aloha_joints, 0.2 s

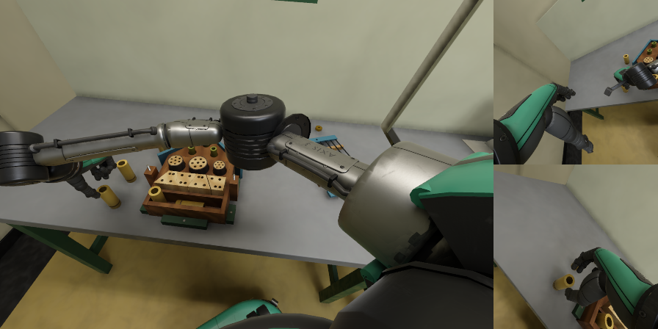R joints 84 -5 -90 72 42 -88 92, 531 134 97, 0 0 -100, 97 -24 0, 40, tips 15 20 124, 24 75 125, 6 75 125, -10 40 66, -22 39 60. L joints 107 85 -62 117 94 -91 24, 410 331 396, 0 0 -100, -99 16 0, 96, tips 15 12 123, 21 -106 124, 4 -106 125, -13 -107 122, -28 -104 102. Torso joints 272. Base. Head -28 43. Camera 114 -39 505, 58 -34 -74, -46 -88 4
[1.876, 1.478, -1.081, 2.041, 1.647, -1.589, 0.427, 1.00, 0.015, 0.012, 0.123, 0.021, -0.106, 0.124, 0.004, -0.106, 0.125, -0.013, -0.107, 0.122, -0.028, -0.104, 0.102, 1.465, -0.080, -1.573, 1.249, 0.728, -1.529, 1.608, 0.42, 0.015, 0.020, 0.124, 0.024, 0.075, 0.125, 0.006, 0.075, 0.125, -0.010, 0.040, 0.066, -0.022, 0.039, 0.060, 0.272, 0.000, 0.000, 0.000, -0.486, 0.750]

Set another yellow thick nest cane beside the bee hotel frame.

[1.874, 1.479, -1.083, 2.042, 1.647, -1.586, 0.427, 1.00, 0.015, 0.012, 0.123, 0.021, -0.106, 0.124, 0.004, -0.106, 0.125, -0.013, -0.107, 0.122, -0.028, -0.104, 0.102, 1.452, -0.084, -1.608, 1.233, 0.724, -1.497, 1.627, 0.34, 0.015, 0.024, 0.124, 0.024, 0.071, 0.125, 0.006, 0.072, 0.125, -0.010, 0.040, 0.066, -0.021, 0.039, 0.059, 0.273, 0.000, 0.000, 0.000, -0.486, 0.750]
